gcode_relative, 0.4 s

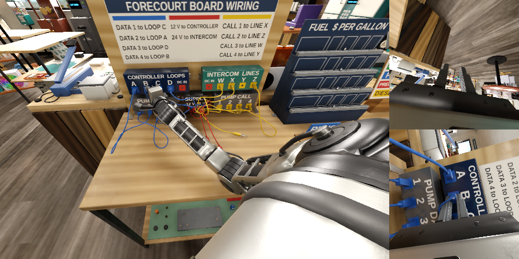R 668 -263 174, 99 -12 0, 0 0 100, 13. L 444 328 243, 65 0 -76, 0 100 0, 27. Base. Head -40 43. Camera 102 -54 472, 56 -47 -68, -64 -77 0

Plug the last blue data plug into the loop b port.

T1 G91 G1 X-0.8 Y-0.1 Z-0.6 A-0.5 B0.1 C-0.4 S27.3
